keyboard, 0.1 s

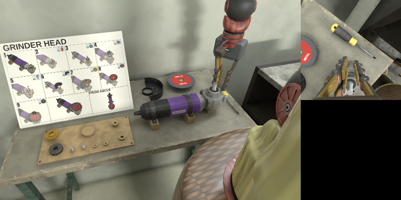R 258 446 626, 0 100 0, 79 0 -61, 16. Camera 1345, -1 64 77, 100 2 0

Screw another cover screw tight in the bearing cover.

> x16
